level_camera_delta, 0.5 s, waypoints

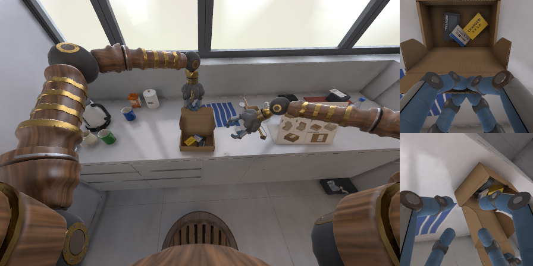R 208 631 525, -54 82 20, -81 -57 12, 64, tips 0 -42 179, 42 0 179, 0 42 179, -42 0 178. L -39 560 638, 0 100 0, -72 0 -70, 4, tips 0 12 175, 11 1 175, 0 -11 175, -11 -1 175. Base. Head 0 52. Camera 828, 0 79 62, 100 0 0

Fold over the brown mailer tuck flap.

R500500500t500500500i500500500m500500500r500500500 L499505494524500499496t500482487i472498479m501527479r529501478 B500500500
